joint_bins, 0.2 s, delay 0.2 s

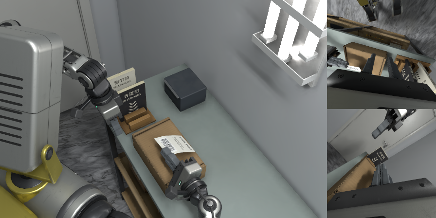R joints -9 59 -11 126 -39 33 -156, 362 -124 145, 36 93 2, 32 -14 94, 0. L joints 106 33 -90 122 104 -79 65, 333 41 173, 4 -19 -98, 40 90 -16, 35. Torso joints 347. Base. Camera -115 -482 1073, 50 38 -77, 59 -81 -1

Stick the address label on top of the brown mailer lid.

124 127 123 126 133 126 136 0 125 98 124 79 131 119 108 80 128 128 128 128
